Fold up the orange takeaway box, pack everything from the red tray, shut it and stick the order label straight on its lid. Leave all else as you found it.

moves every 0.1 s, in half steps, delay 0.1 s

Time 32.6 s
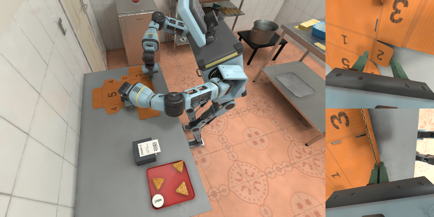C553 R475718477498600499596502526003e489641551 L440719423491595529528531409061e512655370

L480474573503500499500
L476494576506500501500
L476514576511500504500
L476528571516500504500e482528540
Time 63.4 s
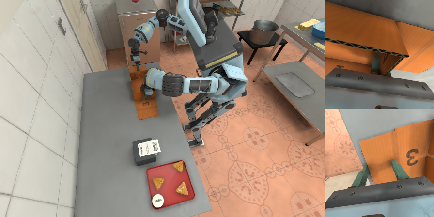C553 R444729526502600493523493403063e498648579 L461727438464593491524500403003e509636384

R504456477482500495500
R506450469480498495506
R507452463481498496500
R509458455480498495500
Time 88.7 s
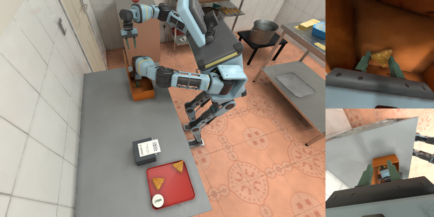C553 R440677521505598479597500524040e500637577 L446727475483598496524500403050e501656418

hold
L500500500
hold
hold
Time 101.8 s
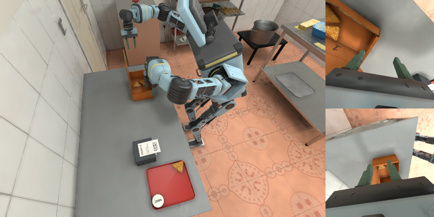C553 R440677521505598479597500524040e500637577 L477700431486599491558501419080e518632369

L545504379498478499500
L544504380498476499500
L542502379500476500500
L542504379500478500500e596530430
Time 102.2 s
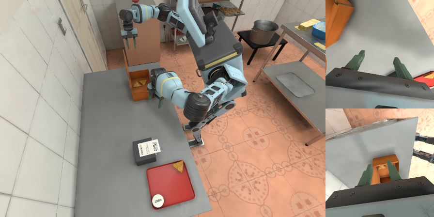C553 R440677521505598479597500524040e500637577 L486701404488598488572500430080e536636349

L543504378498478499500e601532438
L542504379498476499500
L542506379498476499500
L542504379498476499500
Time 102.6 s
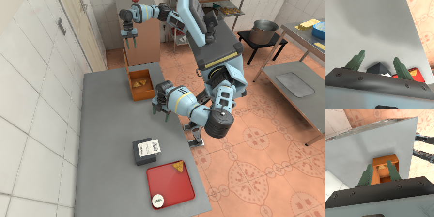C553 R440678521505598479597500524040e500637577 L496702379490599486582501443080e558644334

L542502379498478499500
L543502378498476499500
L544502380498476499500
L541506381497478501500
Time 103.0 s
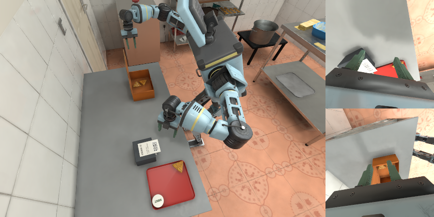C553 R440678521505598479597500524040e500637577 L506703352493599485591500459080e579656329

L541520381497478501500
L539536389498478499500
L535560400498478499500
L527564423498484499500
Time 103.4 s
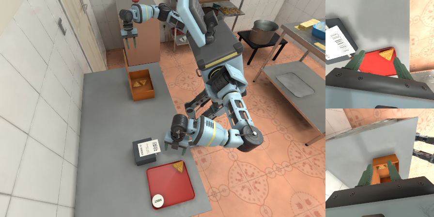C553 R440677521505598479597500524040e500637577 L515708328496599484597500474080e593665329

L514538459500492500500
L502510488
hold
hold
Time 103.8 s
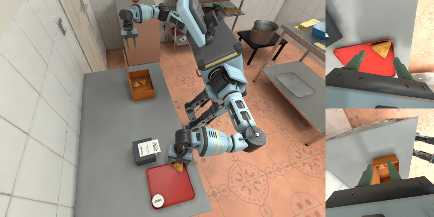C553 R440677521505598479597500524040e500637577 L519716317497599484598500482080e597667329

hold
L500528504500500500491
L501552507
L502554505
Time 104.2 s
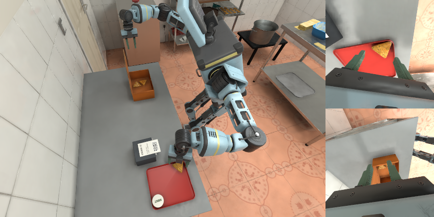C553 R440677521505598479597500524040e500637577 L519719318497599483598500482074e597667329

L501540503
L500522500
L501512498500500500490
hold
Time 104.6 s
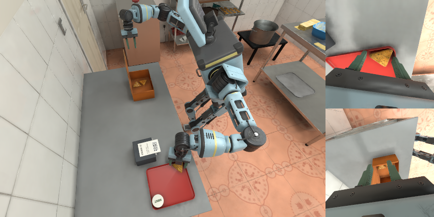C553 R440677521505598479597500524040e500637577 L519726318496598483598501482070e597667329

hold
hold
L501512498500500500493
hold
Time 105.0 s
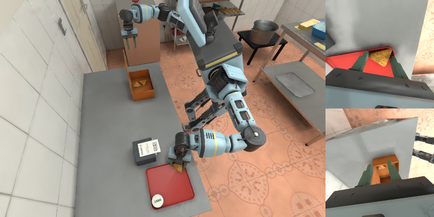C553 R440678521505598479597500524040e500637577 L519726318496598483598500482056e597667329

L500512500501500498496
hold
L500512500500500500493
hold
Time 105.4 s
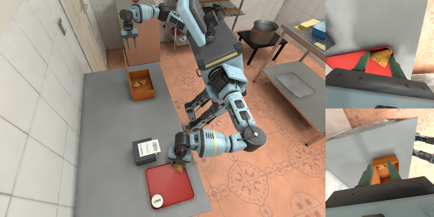C553 R440677521505598479597500524040e500637577 L519726318497598483598500482052e597667329

hold
hold
L499512497
hold
hold
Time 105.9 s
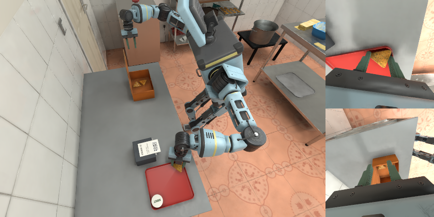C553 R440677522505598479597500524040e500637577 L519726318497598482598500482049e597667329

L498502499500500500500
hold
hold
hold
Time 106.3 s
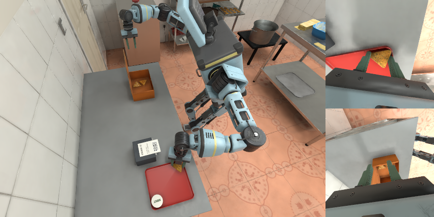C553 R440678521505598479597500524040e500637577 L519726318497598482598500482049e597667329

L500500500
hold
hold
hold
hold
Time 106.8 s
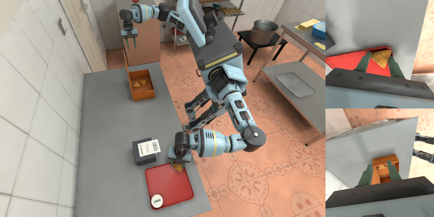C553 R440677521505598479597500524040e500637577 L519726318497598482598500482049e597667329

L500502500500500500530
hold
hold
hold
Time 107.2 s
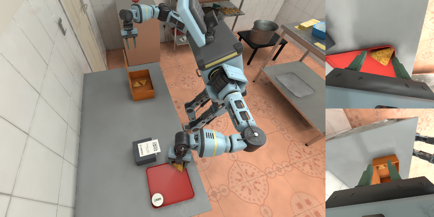C553 R440677521505598479597500524040e500637577 L519726318497598482598500482078e597667329

hold
hold
L500480500
L501446498
L501440498
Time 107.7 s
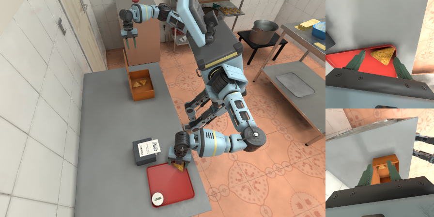C553 R440678521505598479597500524040e500637577 L519724318497598482598500482079e597667329

L500466500
L500494500501500498500
hold
hold
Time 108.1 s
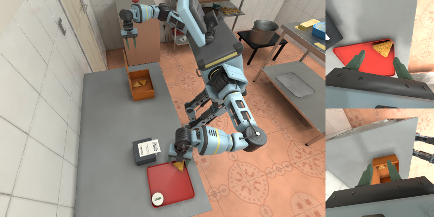C553 R440677521505598479597500524040e500637577 L519716318497598483598500482079e597667329

L504526505500504500493
L509550509500506500500
L508554507
L501542503502502501500
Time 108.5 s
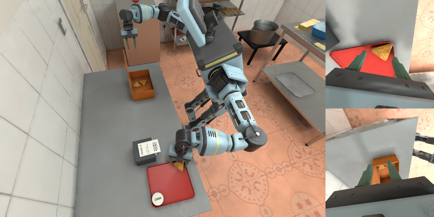C553 R440678521505598479597500524040e500637577 L520722319497598483598499480072e598667330

L500522500
L500512500500500500489
hold
hold
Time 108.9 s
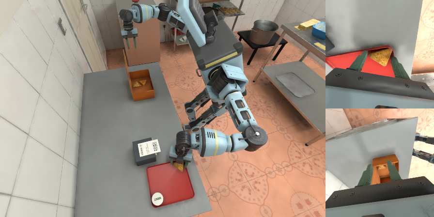C553 R440677522505598479597500524040e500637577 L520726319496598483598500479060e599667330

hold
L501512498501500498495
hold
L501512498500500500496
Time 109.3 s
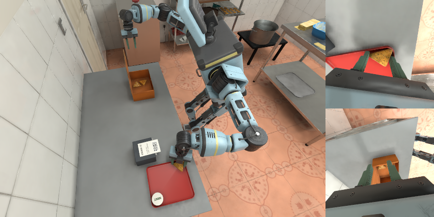C553 R440678521505598479597500524040e500637577 L520726319496598483598500479056e599667330

hold
L501512498501500498493
hold
hold
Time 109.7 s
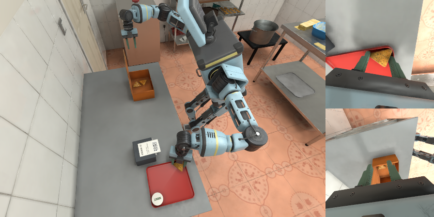C553 R440677522505598479597500524040e500637577 L520726319496598483598500479052e599667330

hold
hold
L500512500500502500507
hold
hold
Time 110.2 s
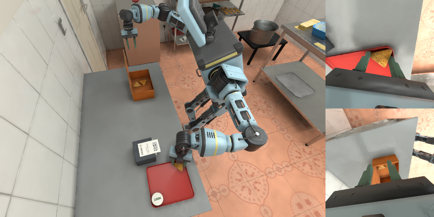C553 R440677521505598479597500524040e500637577 L520726319496598482598500479051e599667330

hold
hold
L499500497
L498490495
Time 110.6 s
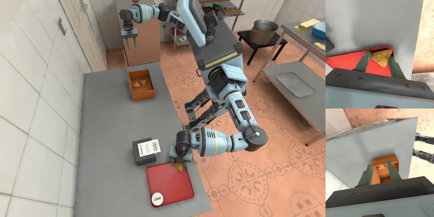C553 R440677521505598479597500524040e500637577 L520726319496598482598500478051e599667330

L492484486
L484484480
L488492484
L495498493
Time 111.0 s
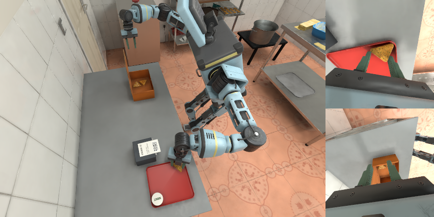C553 R440677521505598479597500524040e500637577 L518723316496598483598500478048e597666329

hold
hold
R500500500 L509494491500474500495
L519488483500448500500
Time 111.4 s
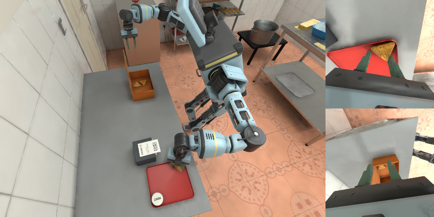C553 R440677521505598479597500524040e500637577 L518723316497598483598500480048e596666329

L521492482500440500500
L518500485500444500500
L512512491500466500500
L505522496500488500500
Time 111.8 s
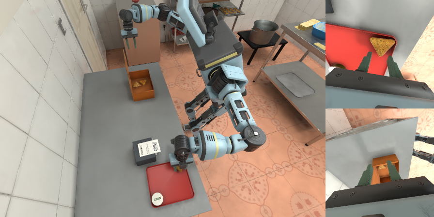C553 R440677521505598479597500524040e500637577 L522722312504598483598500522043e596666329

L501526498
L500524500
L500516500
hold
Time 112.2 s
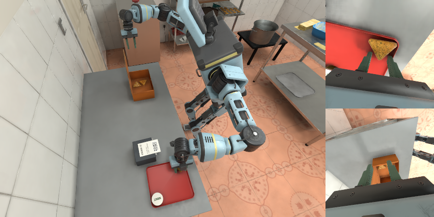C553 R440677521505598479597500524040e500637577 L522727312505598483597500524043e596666329

hold
hold
L500500500500500500490
hold
hold
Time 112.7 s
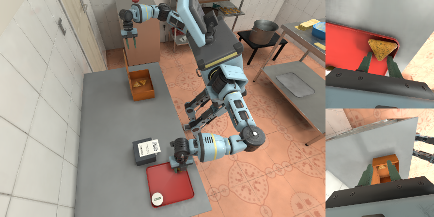C553 R440677521505598479597500524040e500637577 L522728312505598483597500523036e596666329

hold
L500500500500500500495
hold
hold
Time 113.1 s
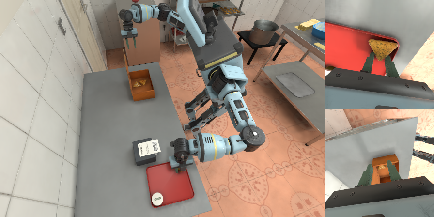C553 R440677521505598479597500524040e500637577 L522728312505598483597500523030e596666329

hold
L499500502500500500495
hold
L500500500
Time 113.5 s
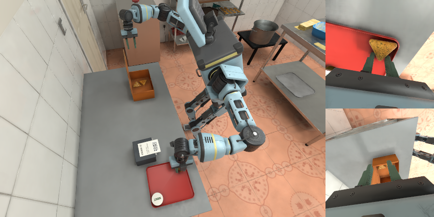C553 R440677521505598479597500524040e500637577 L522728312504598483597500523029e596666329

hold
L498500495
L493500484
L488500477
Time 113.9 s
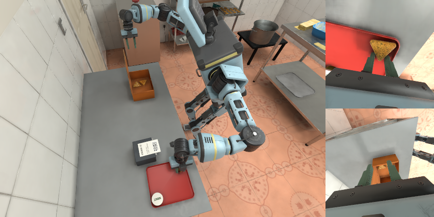C553 R440677521505598479597500524040e500637577 L522728311505598483597500524027e596665329

L485500473
L484498475
L486498476
L490500481
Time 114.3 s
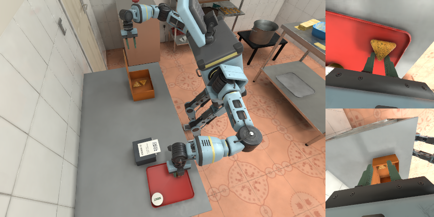C553 R440677521505598479597500524040e500637577 L519727306504598483597500524027e592664329

hold
L499500497500500500519
hold
hold
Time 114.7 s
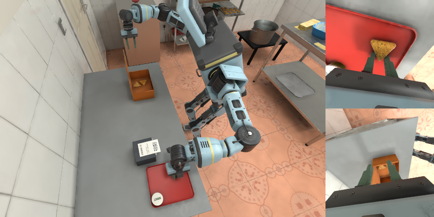C553 R440677521505598479597500524040e500637577 L518727304504598483597500523033e590664328

hold
L499488502500502500535
L499464506500508500500
L496454511500522500500
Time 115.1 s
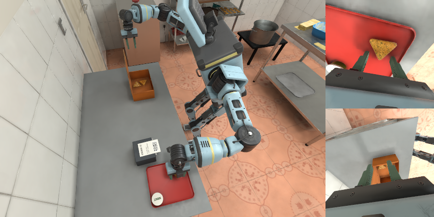C553 R440677521505598479597500524040e500637577 L518725304504598483598500522066e590664328

L491464520500538500500
L488474525500550500500
L489480528500552500500
L492486523500540500500
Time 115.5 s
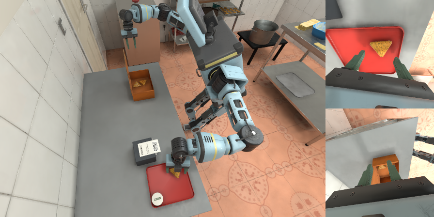C553 R440677521505598479597500524040e500637577 L516718308498598483600500492080e592664329

L496492511500520500500
hold
hold
L499528502500502500490
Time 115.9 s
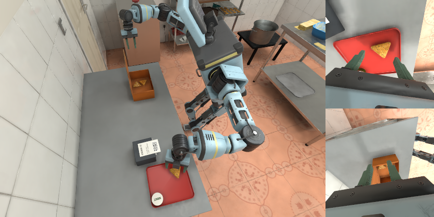C553 R440677521505598479597500524040e500637577 L515716311496598483598500479080e593664329

L500552504
L501556503500502500500
L500540500500502500500
L502522501
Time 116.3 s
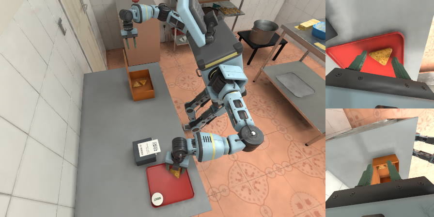C553 R440677521505598479597500524040e500637577 L515726311496598483597500477070e593664329

hold
L500500500
L500500500500500500489
hold
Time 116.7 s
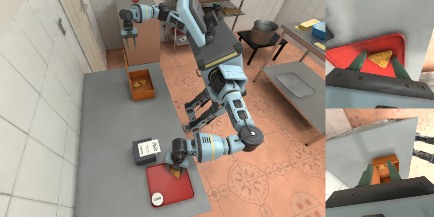C553 R440677521505598479597500524040e500637577 L515727311496598483597500477070e593664329

L500500500
hold
L500500500500500500495
hold
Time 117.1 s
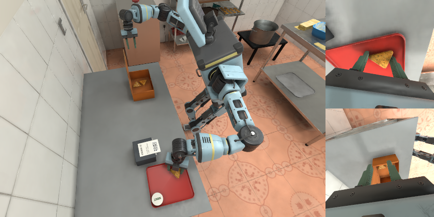C553 R440677521505598479597500524040e500637577 L515727311496598483597500477058e593664329

L500500500500500500494
hold
L500500500500500500492
hold
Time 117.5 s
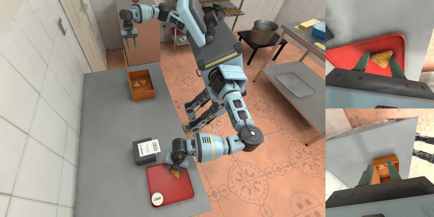C553 R440677521505598479597500524040e500637577 L515727311496598483597500477053e593664329

hold
hold
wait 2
L500464500
L500426500
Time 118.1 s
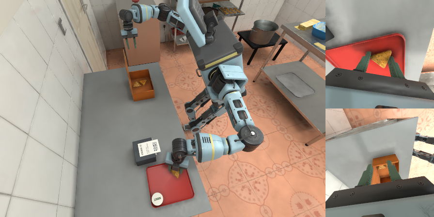C553 R440677521505598479597500524040e500637577 L515727311496598483597500477049e593664329

L500410500
L497412505
L487422527500506500500
L476438555500512500500
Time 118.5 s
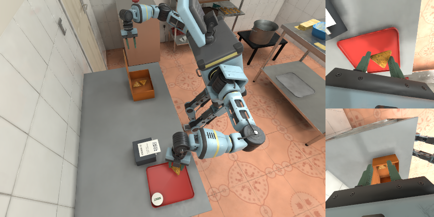C553 R440677521505598479597500524040e500637577 L515710312496598483597500477049e593663329

L461464586499518497500
L451488608501524498500
L449502616500526500500
L447502619500526500500
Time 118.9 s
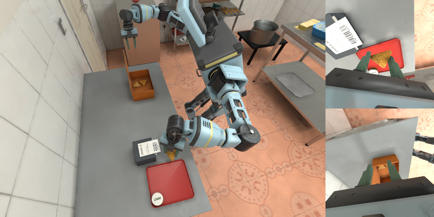C553 R440677521505598479597500524040e500637577 L507701328494598484593500464049e586661328

L447500619502526501500e426478505
L448502618502526501500e421474511
L449502616502526501500e415474517
L450502619501526498500e407478523
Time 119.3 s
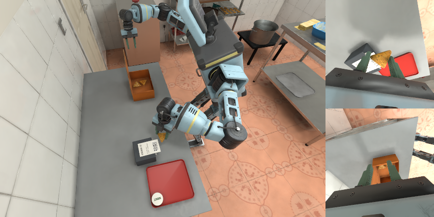C553 R440677521505598479597500524040e500636577 L496701354490598485585500447049e570656330

L450498619500526500500e402478532
L450500619502526501500e404478540
L448500618502526501500e405480547
L449500616500526500500e406482557
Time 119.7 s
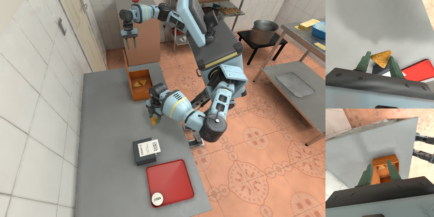C553 R440677521505598479597500524040e500637577 L485702380488598487573500431049e549651337

L451500617500526500500e409488564
L451500617502526501500e415488569
L450502619502526501500
L448500618502526501500
